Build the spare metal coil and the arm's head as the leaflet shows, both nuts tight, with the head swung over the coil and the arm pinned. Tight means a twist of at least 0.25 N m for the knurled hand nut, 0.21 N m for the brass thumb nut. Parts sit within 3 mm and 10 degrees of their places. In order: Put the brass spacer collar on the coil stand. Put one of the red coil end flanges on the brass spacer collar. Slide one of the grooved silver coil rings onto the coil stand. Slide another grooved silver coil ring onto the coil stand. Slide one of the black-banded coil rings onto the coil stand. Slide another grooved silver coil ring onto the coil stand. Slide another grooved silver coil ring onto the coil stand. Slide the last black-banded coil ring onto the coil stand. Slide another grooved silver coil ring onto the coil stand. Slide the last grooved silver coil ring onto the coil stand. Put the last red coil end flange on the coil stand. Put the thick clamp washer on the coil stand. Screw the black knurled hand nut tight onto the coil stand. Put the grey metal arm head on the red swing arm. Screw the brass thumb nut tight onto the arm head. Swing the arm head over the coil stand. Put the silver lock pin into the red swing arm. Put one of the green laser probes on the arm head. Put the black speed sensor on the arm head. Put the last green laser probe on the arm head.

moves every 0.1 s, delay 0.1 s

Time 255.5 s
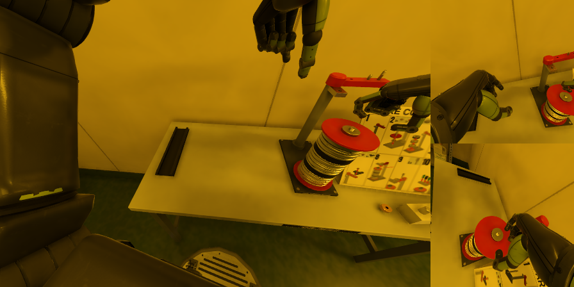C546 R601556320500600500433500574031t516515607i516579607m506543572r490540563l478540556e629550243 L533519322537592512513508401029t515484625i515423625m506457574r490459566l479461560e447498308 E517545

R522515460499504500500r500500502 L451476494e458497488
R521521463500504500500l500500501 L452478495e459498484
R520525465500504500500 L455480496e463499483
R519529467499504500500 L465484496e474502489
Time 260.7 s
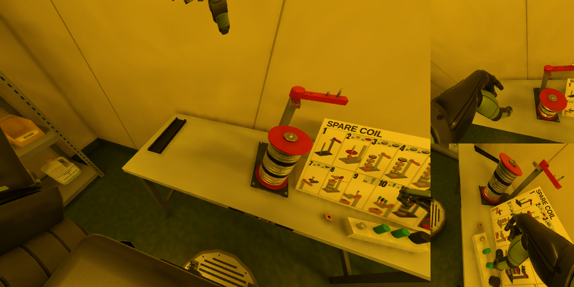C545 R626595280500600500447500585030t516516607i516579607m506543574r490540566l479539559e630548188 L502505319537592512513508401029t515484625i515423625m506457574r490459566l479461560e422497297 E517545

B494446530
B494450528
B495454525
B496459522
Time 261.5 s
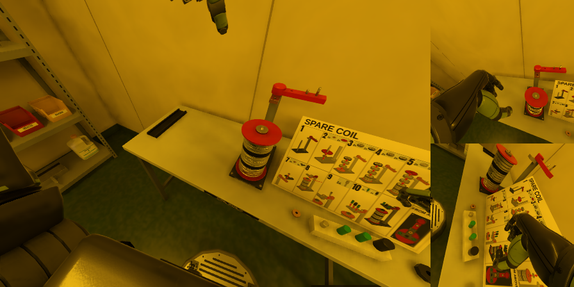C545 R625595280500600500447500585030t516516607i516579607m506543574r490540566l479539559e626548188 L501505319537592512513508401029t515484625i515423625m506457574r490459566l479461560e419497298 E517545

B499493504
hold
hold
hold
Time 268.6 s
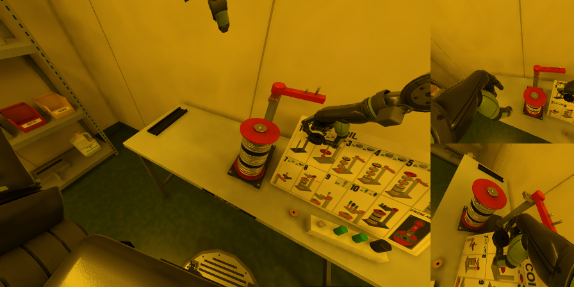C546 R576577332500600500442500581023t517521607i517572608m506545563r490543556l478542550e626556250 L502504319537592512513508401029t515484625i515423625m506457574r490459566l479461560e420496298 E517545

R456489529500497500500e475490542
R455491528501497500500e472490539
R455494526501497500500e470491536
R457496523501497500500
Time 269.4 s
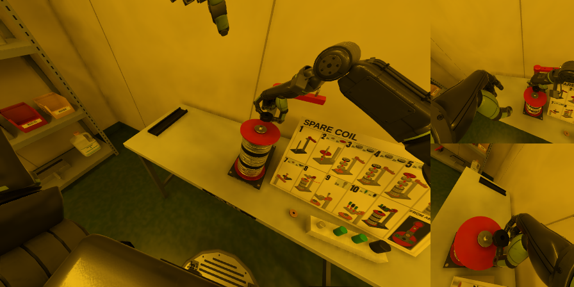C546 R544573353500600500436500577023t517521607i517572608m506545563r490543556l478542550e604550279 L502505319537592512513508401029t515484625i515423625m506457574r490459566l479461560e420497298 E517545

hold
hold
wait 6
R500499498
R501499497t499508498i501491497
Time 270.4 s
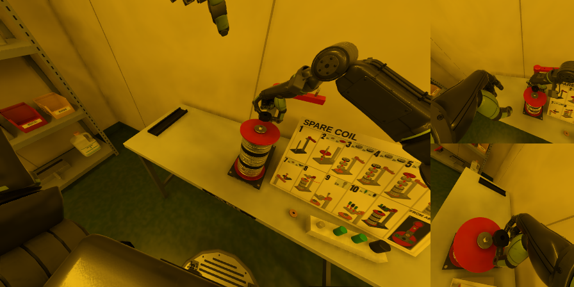C546 R544573353500600500436500577023t517521607i517572608m506545563r490543556l478542550e604550279 L502505319537592512513508401029t515484625i515423625m506457574r490459566l479461560e420497298 E517545

hold
hold
hold
R499499498
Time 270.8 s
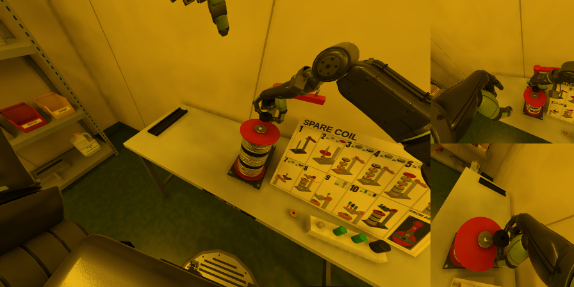C546 R544573352500600500436500577023t516521607i517572608m506545563r490543556l478542550e605550279 L502505319537592512513508401029t515484625i515423625m506457574r490459566l479461560e420497298 E517545

R498499496
R498500494
R498501494
R497501494
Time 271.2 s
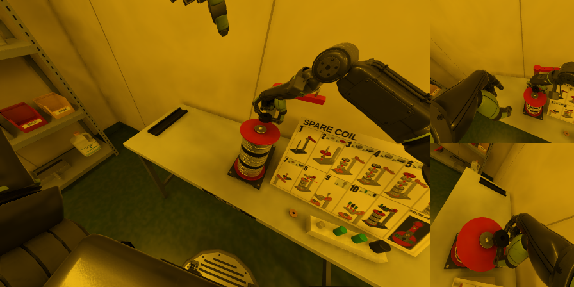C546 R543573351500600500436500577023t516521607i517572608m506545563r490543556l478542550e605551279 L502505319537592512513508401029t515484625i515423625m506457574r490459566l479461560e420497298 E517545

R497500494
R497500494
R497501494
R497501494
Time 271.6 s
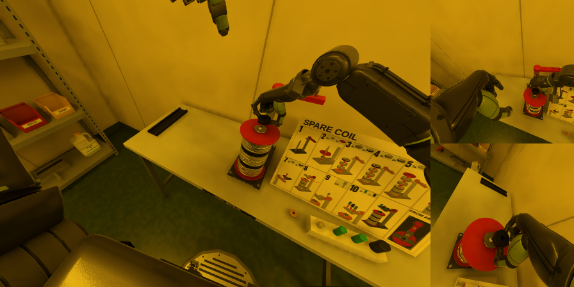C546 R542574349500600501436500577023t516521607i517572608m506545563r490543556l478542550e606551278 L502505319537592512513508401029t515484625i515423625m506457574r490459566l479461560e420497298 E517545

R497500495
R498501495
R499503497499499500500
R500504498
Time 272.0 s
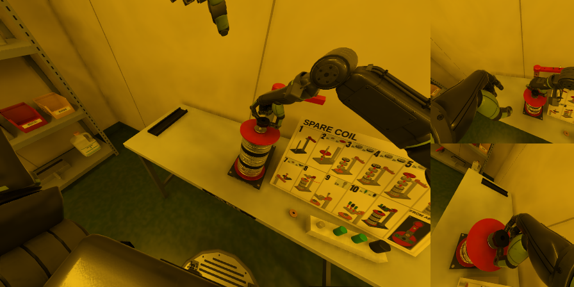C546 R541575347500600501436500577023t516521607i517572608m506545563r490543556l478542550e606552277 L502505319537592512513508401029t515484625i515423625m506457574r490459566l479461560e420497298 E517545

R500504499500500500500
R500504499
R500499499
hold
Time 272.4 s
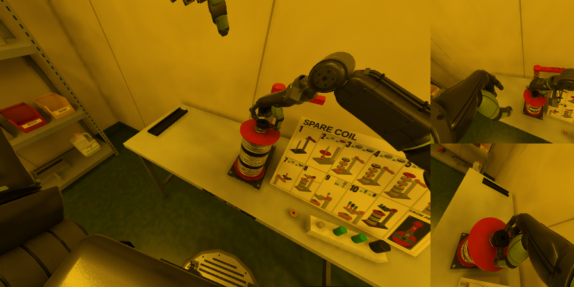C546 R541576347500600500436500577023t515521607i517572607m506545563r490543556l478542550e607553277 L502505319537592512513508401029t515484625i515423625m506457574r490459566l479461560e420497298 E517545

hold
hold
hold
hold
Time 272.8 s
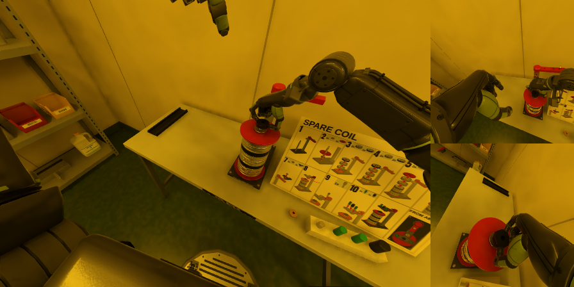C546 R541576347500600500436500577023t515521607i517572607m506545563r490543556l478542550e606553277 L502505319537592512513508401029t515484625i515423625m506457574r490459566l479461560e420497298 E517545

R500499499500507500500t502508498
R500499499500516500500
R500499498500524500500
R501499498500531500500
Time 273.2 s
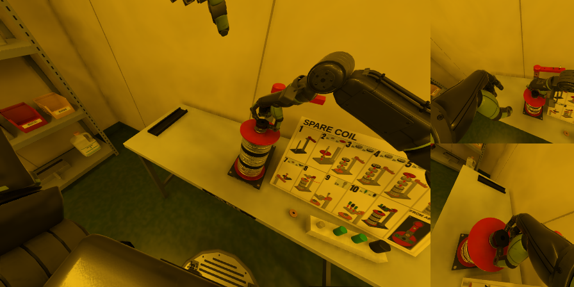C546 R541576347500600500449500586022t517521607i517572608m506545563r490543556l478542550e607551277 L502505319537592512513508401029t515484625i515423625m506457574r490459566l479461560e420497298 E517545

R501499498500534500500
R500499498500534499500
R500499498500534499500
R500499499500534500500
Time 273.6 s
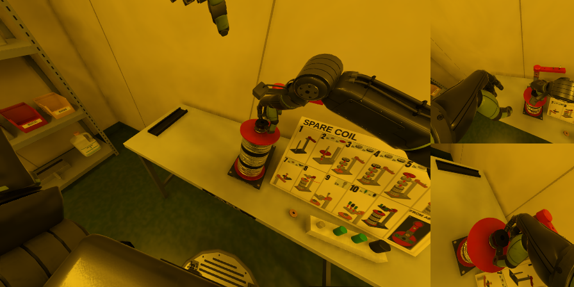C546 R541576347500600500498500600023t517521607i517571608m506545563r490543556l478542550e603547280 L502505319537592512513508401029t515484625i515423625m506457574r490459566l479461560e420497298 E517545

R500498499500534500500e480488513
R500498500500534500500
R500499500500534500500e475484513
R501499500500534500500e474475510
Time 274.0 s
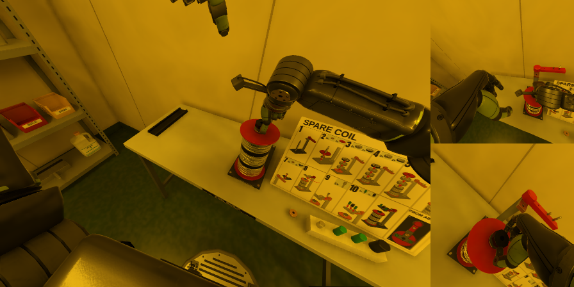C546 R541577346500600500542500591023t516520607i517571608m506545563r490543556l478542550e596544285 L502505319537592512513508401029t515484625i515423625m506457574r490459566l479461560e420497298 E517545

R501498500500528500500e478475506
R501498501500520500500e483482504
R502498501500511500500
hold
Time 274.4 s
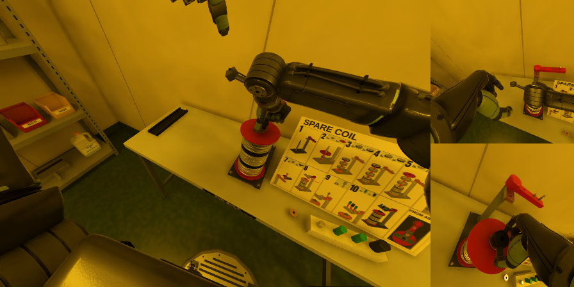C546 R541576346500600500576500565023t515520607i517571608m506545563r490543556l478542550e587534288 L502505319537592512513508401029t515484625i515423625m506457574r490459566l479461560e420497299 E517545

hold
R500499500t502507498i501495498e497495500
R498499499t500502499i500498499e497492499
R498498499t500499500i500501500e497492499
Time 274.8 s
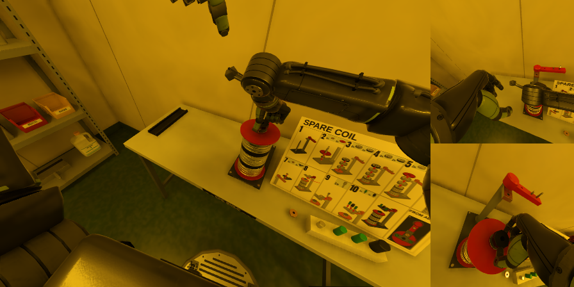C546 R541576346501600500577499564023t515520607i517571608m506545563r490543556l478542550e586532288 L502505319537592512513508401029t515484625i515423625m506457574r490459566l479461560e420497298 E517545

R498496499t498496500i500503500e497490498
R499493499t499494501i499504500e498489497
R498492497t498488510i498516512m500499505r500498504l500498504e498489497
R494494493t501490511i499514512m500500506l500499503e495488498
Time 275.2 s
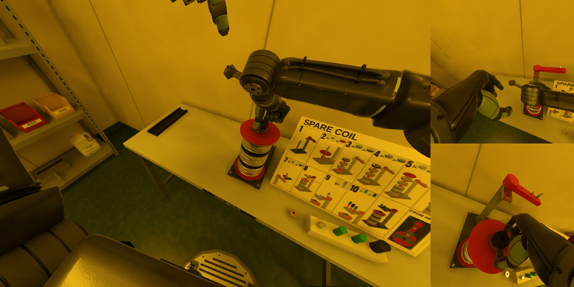C546 R540574345500600500577500564030t513516608i516575608m506545563r490543556l478542551e585528286 L502505319537592512513508401029t515484625i515423625m506457574r490459566l479461560e420497298 E517545

R491497489i499509508m500500506r500498507l501498506e495490498
R494499484t500499503i500500501m500500506r500500504l501499502e499489496
R499499481t500500501m500499505r500500504l501498503e503487493
R498499481t501500500m500499504r500500502l501499503e502489494
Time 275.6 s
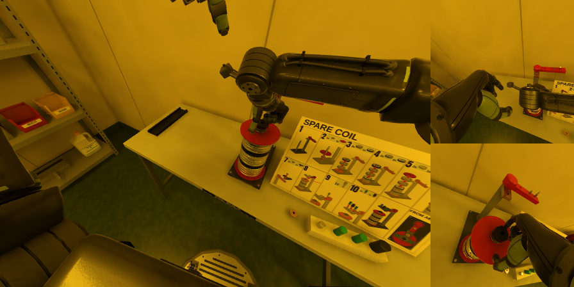C546 R537574340500600500577499564045t514507618i515591619m506544571r490541562l479540556e585522284 L502505319537592512513508401029t515484625i515423625m506457574r490459566l479461560e420497298 E517545

R493499482i500494500r500500502l500500504
R488499487i501493500r500500502l500500502
R484499493i501492500e487493502
R482499500i502493500r500499501e482489502
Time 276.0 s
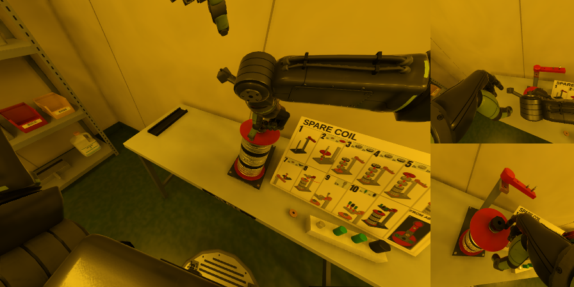C546 R534574335500600500577500564044t515507618i513589619m506544574r490541565l478539559e582519284 L502505319537592512513508401029t515484625i515423625m506457574r490459566l479461560e420497298 E517545

R482499506i503494500e482493504
R486500514
R492502518i503502501
R501502519i502507501
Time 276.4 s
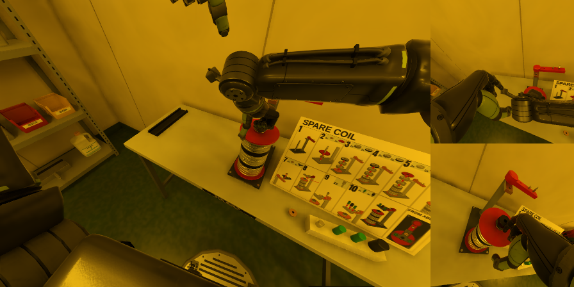C545 R528574337500600501577499564039t515507618i515578618m506544574r490540566l479539559e577518286 L502505319537592512513508401029t515484625i515423625m506457574r490459566l479461560e420497299 E517545

R509503517i502510502
R516503512i500513502
R521503506i499516502
R524503499i497519501
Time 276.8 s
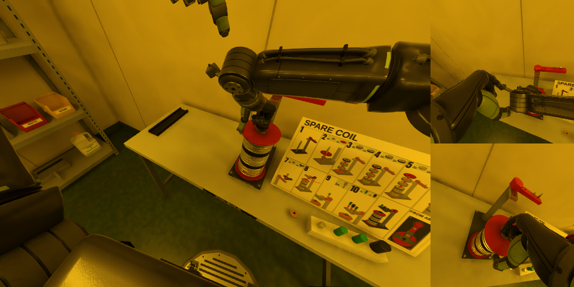C546 R530573343500600501576499565037t515507618i520574619m506544574r490540566l479539559e578520286 L502506319537592512513508401029t515484625i515423625m506457574r490459566l479461560e421497298 E517545

R525503492i495520500
R524503484498503499500i492520499
R514500479i492506499
R501498481i497497500e502495496
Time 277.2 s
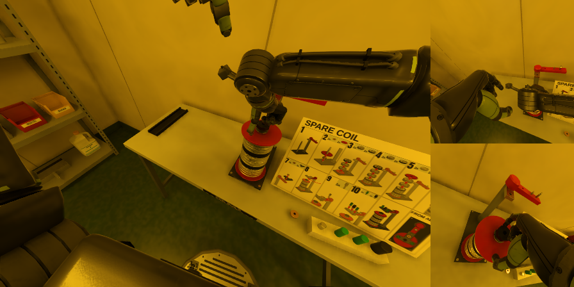C546 R537575341500600500576500565048t515507618i517596619m506544574r490540566l479539559e584520283 L503506318537592512513507401029t515484625i515423625m506457574r490459566l479461560e421496297 E517545

R491499485i500491500
R485500490i501490500
R485500495i501493500
R485499500t499500500i502494501
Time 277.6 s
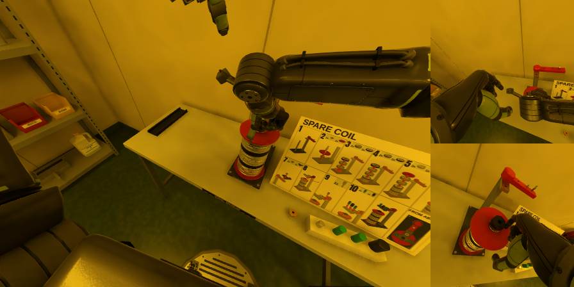C546 R534574334501600500577500564046t515507618i513591619m506544574r490540566l479539559e582518284 L502505319537592512513508401029t515484625i515423625m506457574r490459566l479461560e420497298 E517545

R484499506i503494501
R485500514t500501500i503495501
R490501520t501500500
R500502521i503506501
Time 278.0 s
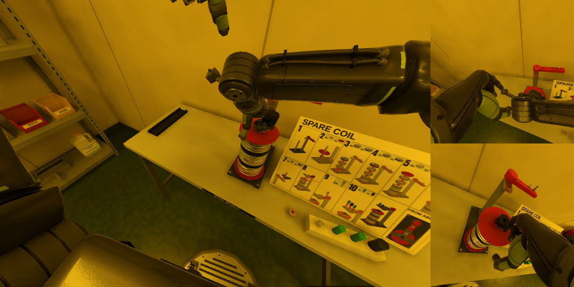C545 R528574338501600500577499564038t515507618i514578619m506544574r490540566l479539559e575519287 L502505319537592512513508401029t515484625i515423625m506457574r490459566l479461560e420497299 E517545

R509503518i502509501
R516503512i501513501
R522503506i499515500
R525502499i497517500
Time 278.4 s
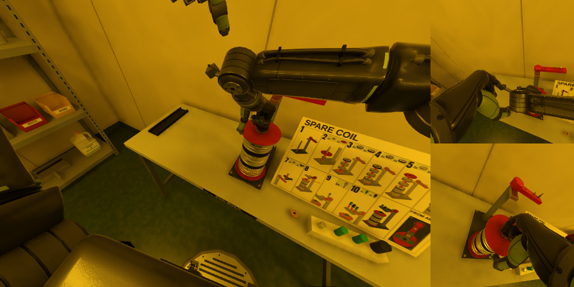C546 R529574343501600500576499565037t515507618i519576619m506544574r490540566l479539559e577519286 L502505319537592512513508401029t515484625i515423625m506457574r490459566l479461560e421497298 E517545

R525502492i495518500e517498493
R523502484i492516499
R512499480i494503499
R500498482i497497500
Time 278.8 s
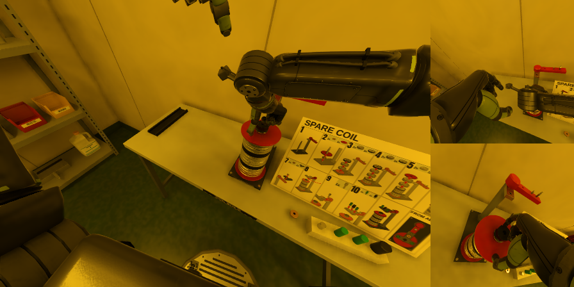C546 R537575340500600500576500565048t515507618i515596619m506544574r490540566l479539559e584519283 L502506318537592512513508401029t515484625i515423625m506457574r490459566l479461560e420496298 E517545

R492499486i500492501
R487500490i501491501
R485500494
R484499499i502493500
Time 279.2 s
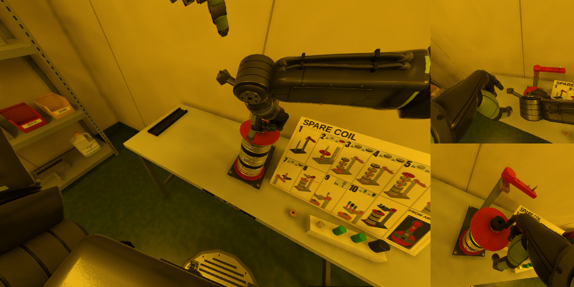C546 R535575335501600500577499564046t515507618i513592619m506544574r490540566l479539559e583518283 L502505319537592512513508401029t515484625i515423625m506457574r490459566l479461560e420497298 E517545

R483499505i503492500
Ri503493500
R493501506i503499500
Ri503502501
